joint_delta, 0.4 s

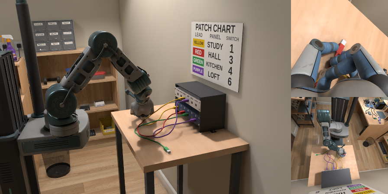R joints 78 -88 34 116 -41 10 33, 453 119 868, 11 68 -73, 99 -15 1, 13, tips 0 -16 158, -15 0 129, 0 16 159, 23 0 97. Torso joints 563. Base. Camera 233 -1149 1372, 18 94 -30, 98 -20 -4

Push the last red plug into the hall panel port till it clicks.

R500500500500500500500509t500495499i497500497m500505500r501500502 B500500500
